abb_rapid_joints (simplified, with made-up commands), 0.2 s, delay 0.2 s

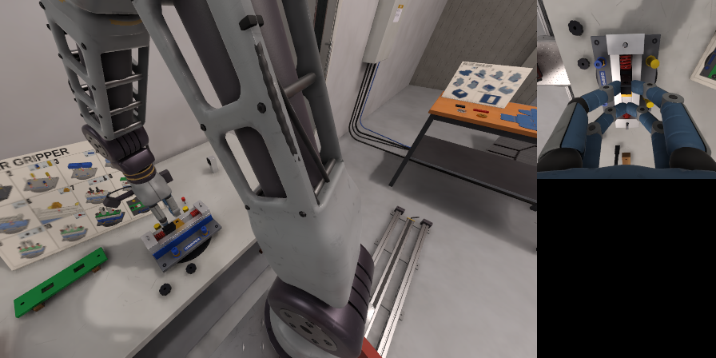R joints -13 18 124 -2 39 14, 691 88 137, -1 -2 -100, 100 1 -1, 8, tips 18 -12 146, 18 12 146, -18 4 146, -18 -6 146. Torso joints 435. Base. Camera 258 129 564, 51 -54 -66, -73 -69 0
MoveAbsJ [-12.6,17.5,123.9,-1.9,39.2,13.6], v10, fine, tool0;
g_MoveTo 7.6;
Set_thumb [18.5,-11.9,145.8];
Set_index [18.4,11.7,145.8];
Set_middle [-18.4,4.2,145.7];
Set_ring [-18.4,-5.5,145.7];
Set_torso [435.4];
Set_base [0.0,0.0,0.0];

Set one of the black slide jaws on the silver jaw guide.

MoveAbsJ [-12.6,17.6,123.9,-2.0,39.0,13.6], v10, fine, tool0;
g_MoveTo 6.8;
Set_thumb [18.5,-12.9,145.8];
Set_index [18.4,12.5,146.4];
Set_middle [-18.4,5.2,145.7];
Set_ring [-18.4,-6.3,146.3];
Set_base [0.1,0.2,0.0];
